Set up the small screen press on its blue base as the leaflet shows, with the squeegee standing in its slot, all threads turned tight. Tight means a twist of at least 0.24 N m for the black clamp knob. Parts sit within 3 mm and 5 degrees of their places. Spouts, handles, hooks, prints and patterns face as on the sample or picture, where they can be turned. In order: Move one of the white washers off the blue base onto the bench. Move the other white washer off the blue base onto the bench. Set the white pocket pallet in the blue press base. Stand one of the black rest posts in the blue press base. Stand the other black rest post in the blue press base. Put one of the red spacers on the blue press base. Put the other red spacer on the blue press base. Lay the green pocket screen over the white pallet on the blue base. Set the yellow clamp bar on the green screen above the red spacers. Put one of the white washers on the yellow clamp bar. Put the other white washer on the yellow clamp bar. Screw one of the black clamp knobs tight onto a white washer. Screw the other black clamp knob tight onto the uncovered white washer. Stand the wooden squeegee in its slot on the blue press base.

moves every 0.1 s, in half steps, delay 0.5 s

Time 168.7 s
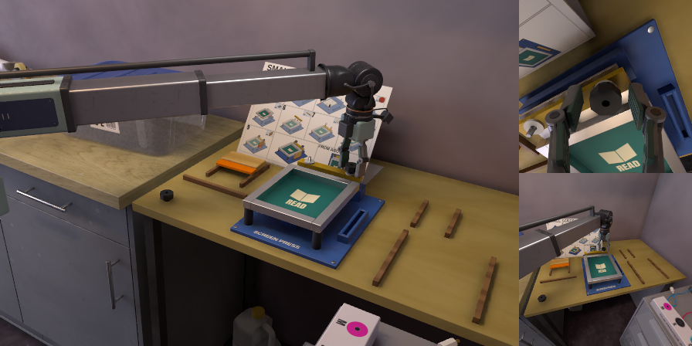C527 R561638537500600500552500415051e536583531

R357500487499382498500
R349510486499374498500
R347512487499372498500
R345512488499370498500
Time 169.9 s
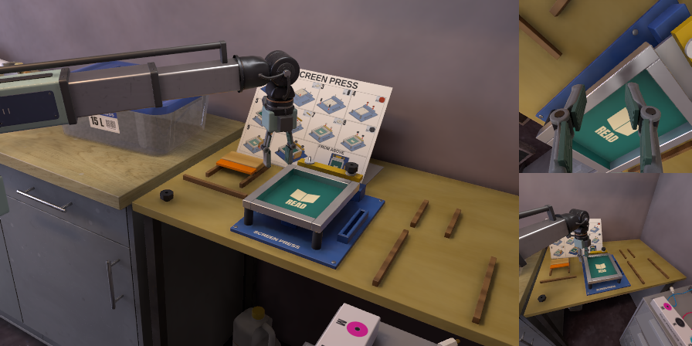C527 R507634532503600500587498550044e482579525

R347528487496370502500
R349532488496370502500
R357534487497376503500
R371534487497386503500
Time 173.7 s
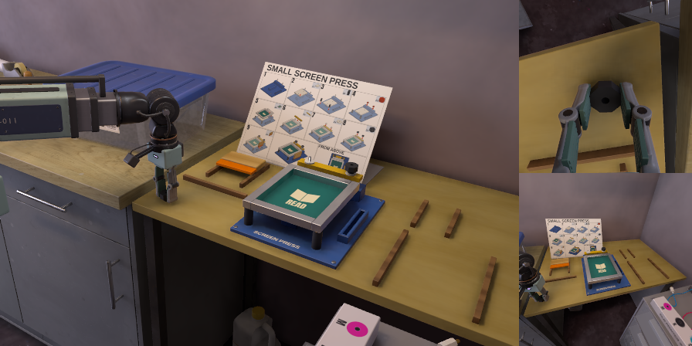C527 R445656526500600500426500567031e421598517

hold
hold
hold
B500496500
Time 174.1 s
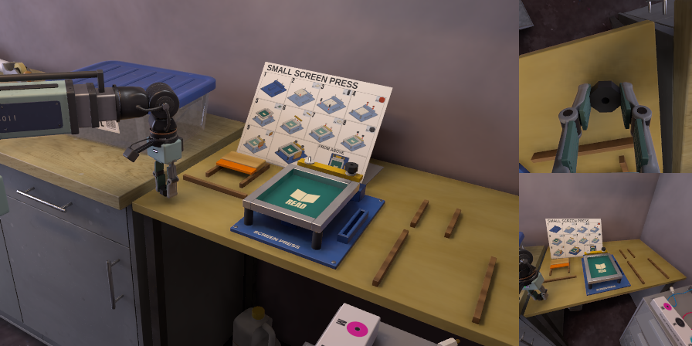C527 R445651526500600500426500567031e421594517

B501484500
B501468500
B500454500
B499445500
B500442501
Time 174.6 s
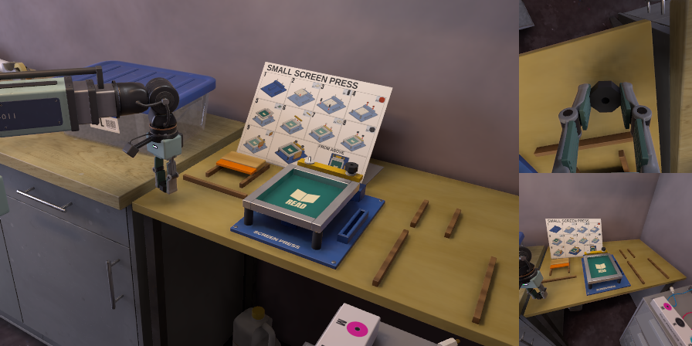C527 R445650526500600500426500567031e421593517

B501445501
B500454500
B500468500
B500484500
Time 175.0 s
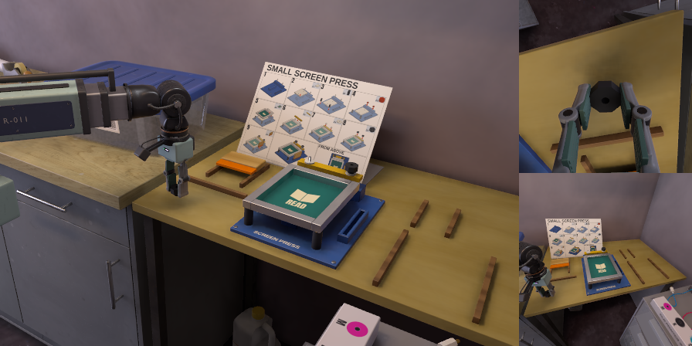C527 R455650521500600500426500567031e431593511

hold
hold
hold
hold
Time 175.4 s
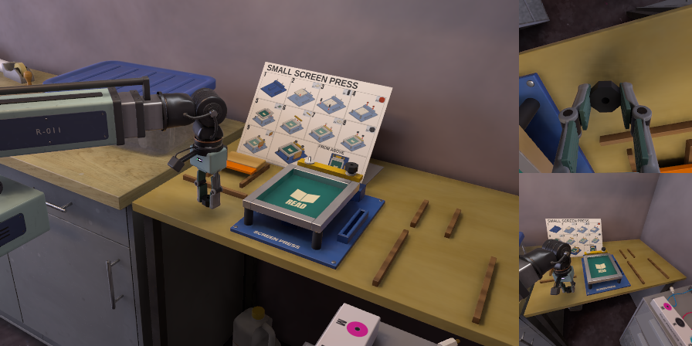C527 R476650508500600500426500567031e453593498

hold
hold
R509492507500490500500
R519484514500476500500
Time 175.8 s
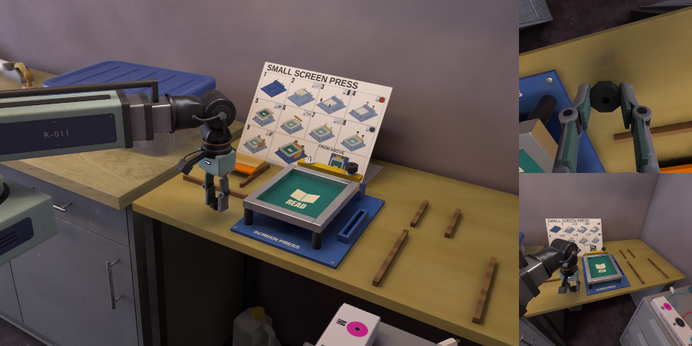C527 R477650507500600500426500567031e454593498

R541466530500448500500
R561452546500424500500
R580444560500398500500
R592444569500382500500
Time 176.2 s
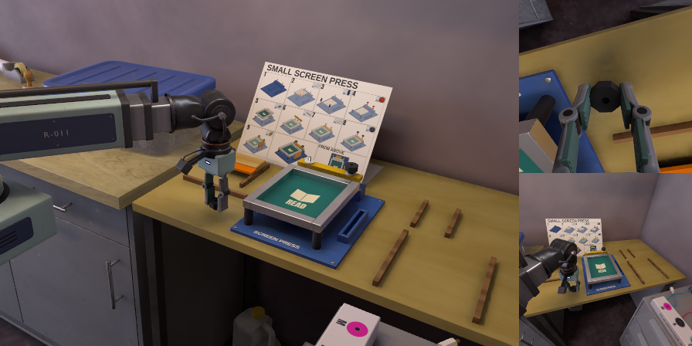C527 R477650507500600500426500567031e454593498

R599452575500372500500
R603460578500368500500
R603470580502366499500
R604476577502366499500
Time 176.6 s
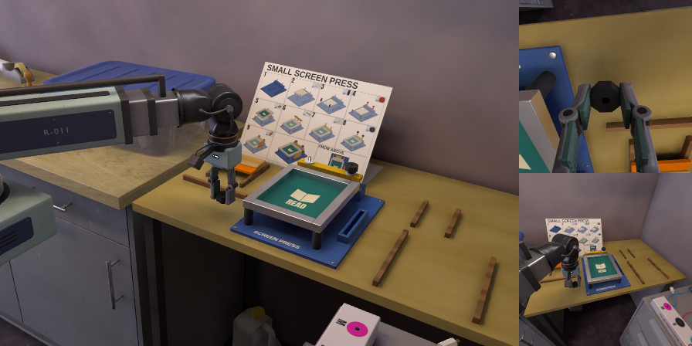C527 R482646511500600500413500550031e459590501

R604482577502366499500
R604484577502366499500
R603484580502366499500
R603484578502366499500
